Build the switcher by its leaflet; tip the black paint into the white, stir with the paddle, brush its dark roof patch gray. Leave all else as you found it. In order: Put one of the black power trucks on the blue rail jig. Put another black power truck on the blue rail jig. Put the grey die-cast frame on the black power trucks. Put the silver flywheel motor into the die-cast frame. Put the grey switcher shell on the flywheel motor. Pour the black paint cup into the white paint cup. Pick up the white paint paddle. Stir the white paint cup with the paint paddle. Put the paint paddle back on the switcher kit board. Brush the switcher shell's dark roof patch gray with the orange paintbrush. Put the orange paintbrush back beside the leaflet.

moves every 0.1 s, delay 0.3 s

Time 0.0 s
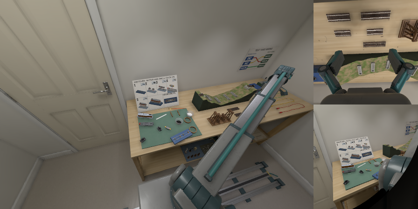C545 R705637407500600500403500475096e686585391

hold
B500502500
B500508500
B500517500
B500527500
B500536500
B499544500
B499550500
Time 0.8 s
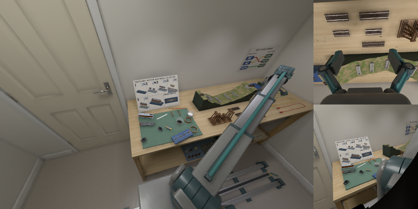C545 R705637407500600500403500475096e684585390

B500556500
B500562500
B499567500
B499571500
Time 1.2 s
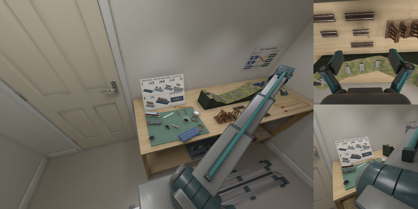C545 R705637407500600500403500475096e683585390

B500573500
B500575500
B499575500
B499574500
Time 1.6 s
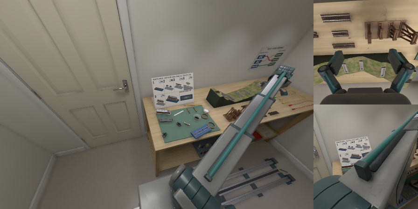C545 R705637407500600500403500475096e682585390

B500572500
B500569500
B499565500
B499560500
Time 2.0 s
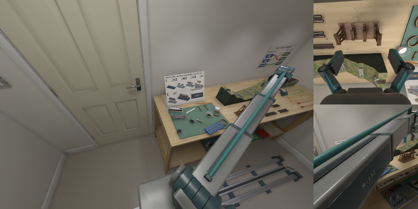C545 R705637407500600500403500475096e683585390

B500554500
B500547500
B500540500
B500532500
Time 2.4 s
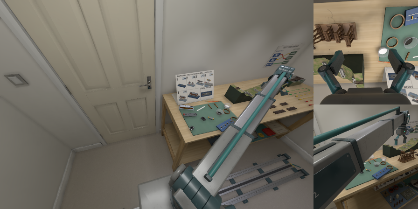C545 R705637407500600500403500475096e684585390

B500524500
B500514500
hold
hold
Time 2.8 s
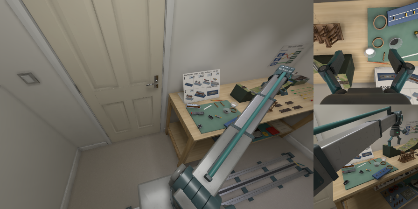C545 R705637407500600500403500475096e686585390

hold
hold
hold
hold
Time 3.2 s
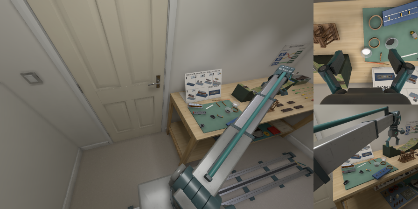C545 R705637407500600500403500475096e686585391

R499501500500500500460
R491503499500499500460
R480507499500497500460
R464514498500495500500
R450519497500493500460
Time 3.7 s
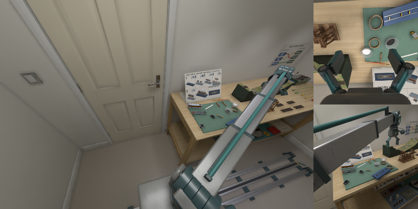C545 R705637407500600500403500475096e686585391

R436525496500492500465
R426528495500491500500
R420531495500490500500
R418532494500489500500
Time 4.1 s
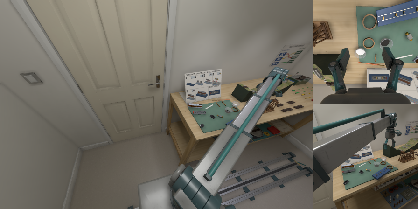C545 R693642406500600500405500470060e672590389

R418532494500489500500
R418531495500489501500
R420531495500490501500
R424529495500490501500
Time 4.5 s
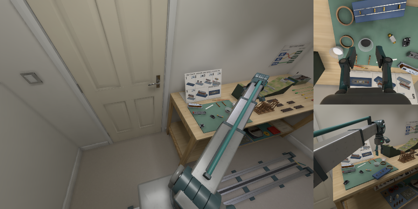C545 R667652404500600500409500459046e647600386

R435525495500491500500
R448520496500493500500
R463514498500495500500
R476509499
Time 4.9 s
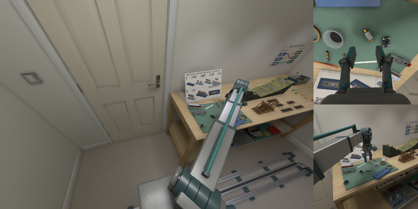C545 R641662403500600500414500448045e623609382

R486505500
R494502499500499501500
hold
R500500500
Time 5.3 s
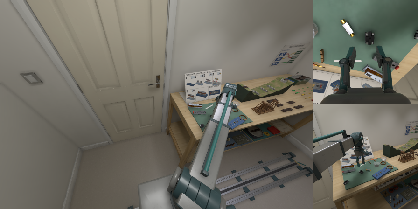C545 R628667402501600500417500444045e614612381

hold
hold
hold
R500508497
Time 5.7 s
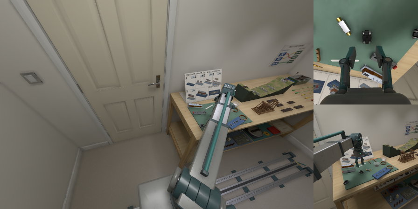C545 R627667402500600500418500443045e614612381

R500516495500501500500
R500521493
R500521494
R500523496
R500525498
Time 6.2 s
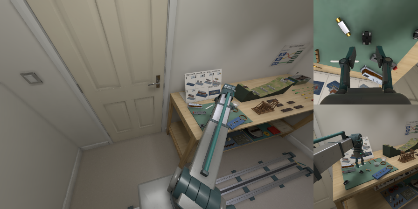C545 R627670401500600500418500443045e614616380

R500525499
R500521500
R500516500
R500510500
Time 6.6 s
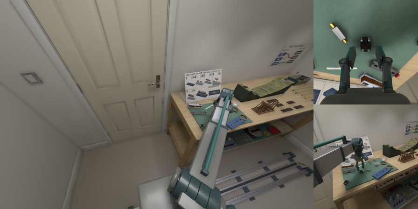C545 R627678399500600500417500444045e614622379

R500505500
hold
hold
R500501500500500500460
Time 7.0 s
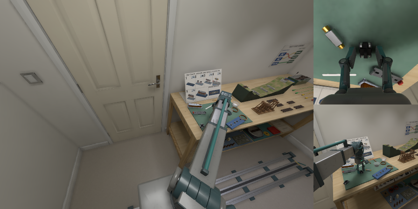C545 R627683399500600500417500444046e614626379

R500500500500500500460
R500500500500500500460
R500500500500500500461
hold
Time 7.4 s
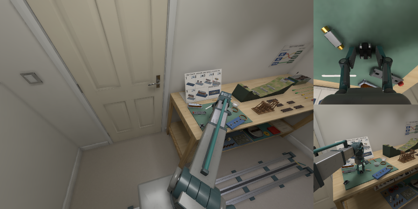C545 R627683399500600500417500444039e614626379

hold
hold
hold
hold
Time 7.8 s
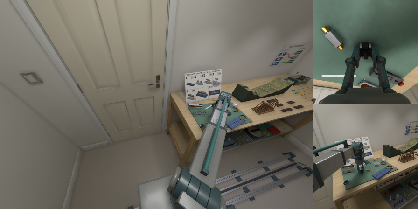C545 R627683399500600500417500444026e614626379

hold
R502486500500499500500
R507474498501495500500
R524469494501481500500
R543474489501465500500
R560485486500452500500
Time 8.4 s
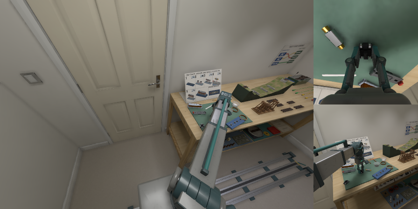C545 R628680399500600500418500443026e614624378

R569493485500445500500
R571498483501442499500
R572500483501441499500
R571500483501442499500
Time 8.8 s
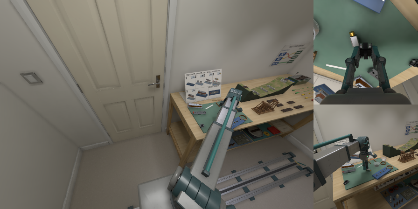C545 R644673395499600501452500412026e629618376

R568501484501445499500
R556505487501454499500
R542508490501465499500
R524507494500479499500
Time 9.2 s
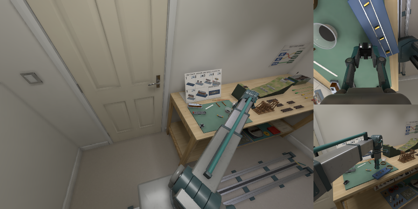C545 R668673390499600501516502401026e651618372

R511504497500490499500
R503501499
hold
hold
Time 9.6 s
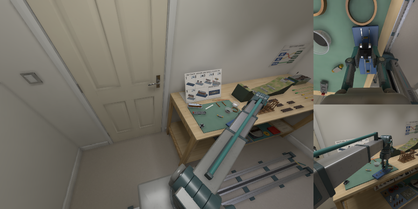C545 R679675387499600502546502411026e660620370

R499506500
R498511501501500500500
R498512501
R499509501
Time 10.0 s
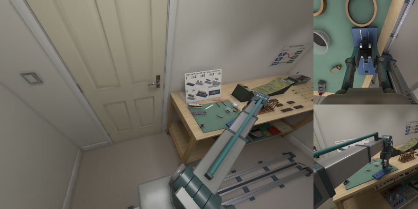C545 R679676387499600502546502411026e660620370

R500506500
R500504500
hold
hold
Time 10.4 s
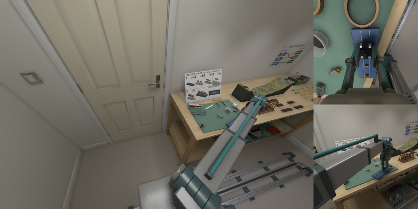C545 R678679387499600503546503411026e660623370

R500501500500500500513
hold
hold
hold
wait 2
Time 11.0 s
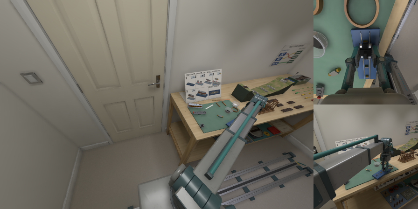C545 R678680387499600503546503411028e660623370

R500500500
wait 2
R499486500
R495473499500499500506
R476466496500497500500
R454471493499495500500
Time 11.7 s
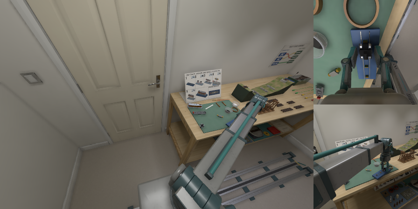C545 R678680387499600503546503411039e660623369

R434481491499493500500
R423491489499492500500
R418497488499492500500
R416500487499491500500
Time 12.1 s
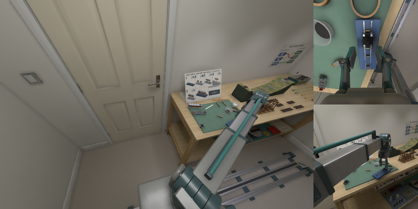C545 R670670386499600502549503413045e649614368

R415501487499491500500
R415501487500491500500
R415501488500492500500
R416501488500492500500
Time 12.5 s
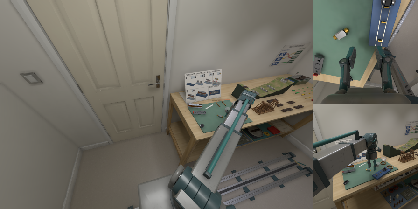C545 R643668382500600501557501418045e623614362

R419502488499492500500
R425504489499492500500
R444512492499494501500
R464519495500496501500
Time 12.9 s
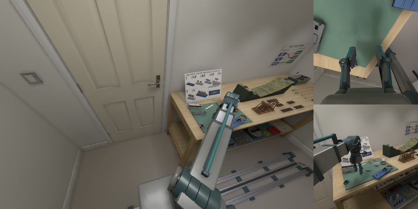C545 R615669378500600501565500424045e598615356

R483518498
hold
hold
hold
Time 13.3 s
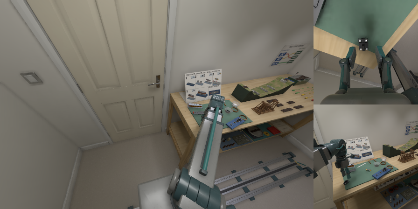C545 R597673375500600500570500429045e584619353

hold
hold
R500510500500501500500
R500518499
R499523499
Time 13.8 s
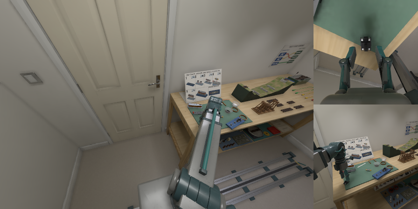C545 R596674375500600500570500429045e584619353

R499521499
R500515500
R500510500
R500505500
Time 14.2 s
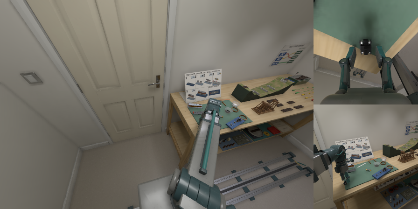C545 R596681375500600500569500428045e584624353

hold
R500501500
R500500500500500500460
R500500500500500500460
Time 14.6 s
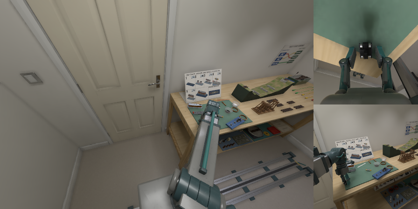C545 R596683375500600500569500428045e584626353

R500500500500500500460
R500500500500500500460
R500500500500500500469
hold
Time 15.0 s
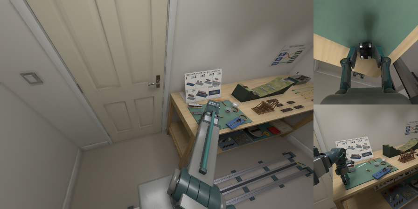C545 R596683375500600500569500428031e584626353

hold
hold
R502488500
R506476501500501500500
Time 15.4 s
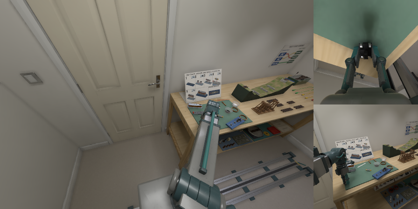C545 R596683375500600500569500428026e584626353

R523470501500503500500
R542473502500506500500
R561484503500508500500
R572492504499509500500
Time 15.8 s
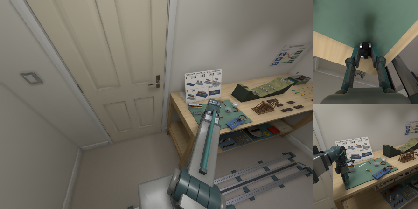C545 R598677375500600500569500427026e586622353

R577498504499509500500
R578499504500510499500
R579500504500510499500
R578500503500510499500
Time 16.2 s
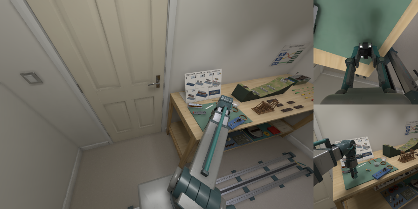C545 R619673377499600500562500421026e605618356

R575501503500509499500
R569501503500509499500
R555504503500507499500
R540507502500505499500
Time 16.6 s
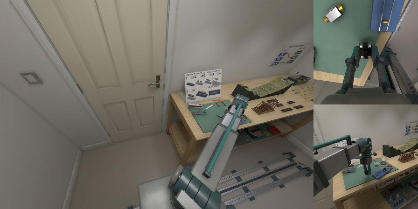C545 R645673378499600500552500415026e628618359

R523507501
hold
R503501500500501500500
hold
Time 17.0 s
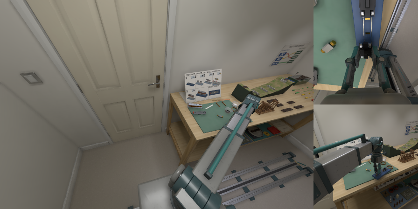C545 R660675378500600500547500411026e642619361

hold
hold
R500506500
R500511500
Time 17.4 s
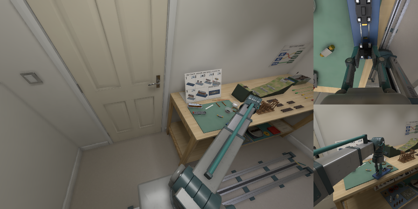C545 R661676378500600500546500411026e643620361

R500512500
R500509500
R500506500
R500504500
hold
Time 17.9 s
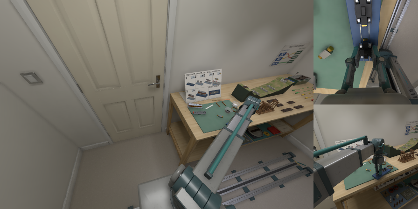C545 R661678378500600500546500411026e643622361

hold
R500501500500500500513
hold
hold
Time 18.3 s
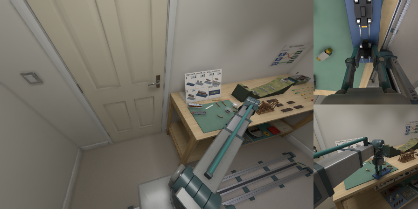C545 R661679379500600500546500411026e643623361

hold
hold
hold
hold
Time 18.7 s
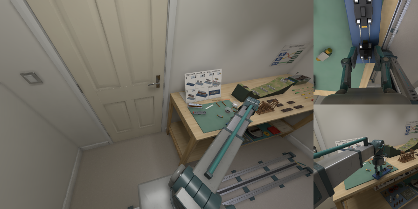C545 R661680378500600500546500411039e643623361

hold
R499487501
R495474503500501500511
R479467512500504500500
R460471522500508500500
R441482531500512500500
R431491536500514500500
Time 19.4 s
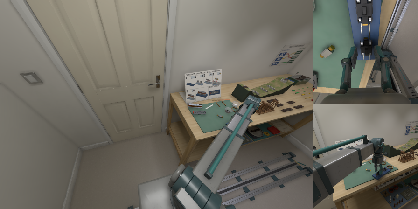C545 R659673380500600500545500410039e641618362

R426497538500516500500
R425500540500516501500
R425501540500516501500
R426501540500515501500
